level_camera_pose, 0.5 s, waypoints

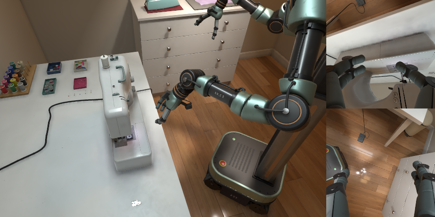R 257 596 1268, -43 90 -7, -61 -23 76, 126, tips 0 -75 146, 12 74 147, -12 74 147. L -20 662 618, -53 85 6, -12 -1 -99, 59, tips 0 39 138, 12 -38 139, -12 -38 139. Camera 1540, 0 71 70, 100 0 0
R564649567457590493439477576126t500500500i500500500m500500500 L495666405447585506488499401059t500500500i500500500m500500500

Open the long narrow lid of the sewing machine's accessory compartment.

L490669403436576506443458429060
